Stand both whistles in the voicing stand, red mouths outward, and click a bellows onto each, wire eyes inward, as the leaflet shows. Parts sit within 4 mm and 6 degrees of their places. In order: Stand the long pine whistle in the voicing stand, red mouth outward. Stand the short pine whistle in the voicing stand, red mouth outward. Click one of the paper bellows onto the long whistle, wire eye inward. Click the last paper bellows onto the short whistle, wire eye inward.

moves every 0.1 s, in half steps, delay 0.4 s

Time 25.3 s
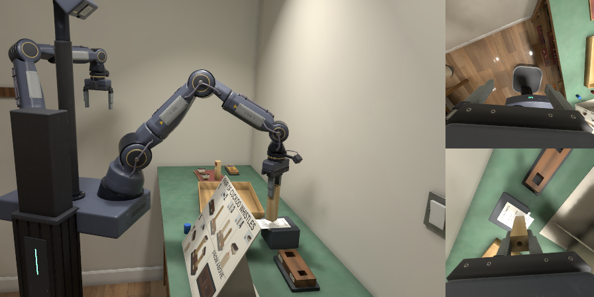C514 R555618559500600500429500429029e487523572 L362563673500600500597500477110e313504612

R514538447500522500500
R506538476
R500528494498502498500
R498518498
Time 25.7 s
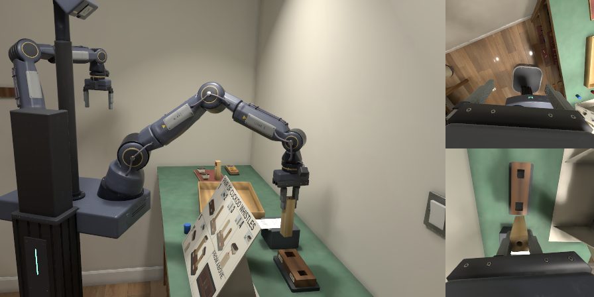C514 R564620534501600500404501472029e497534565 L362563673500600500597500477110e313504612

R498508500
R498504500
hold
hold
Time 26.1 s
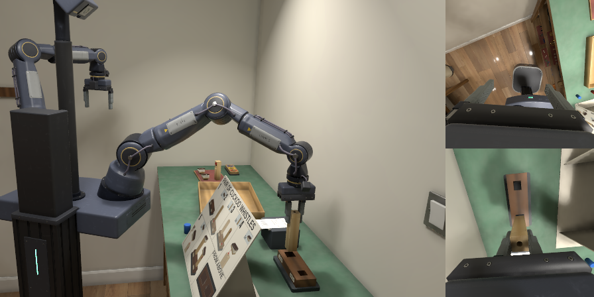C514 R567629527501600500402501482029e501542561 L362563673500600500597500477110e313504611

hold
R496504500502502500500
R496512500
R496516500
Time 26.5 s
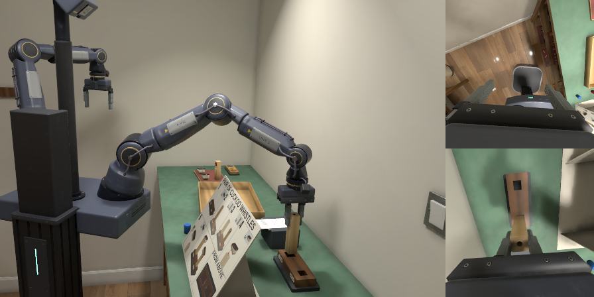C514 R567630527501600500402501482029e502542561 L362563673500600500597500477110e313504611

R498514500
R498518500
R498520500
R496522500
R498520500
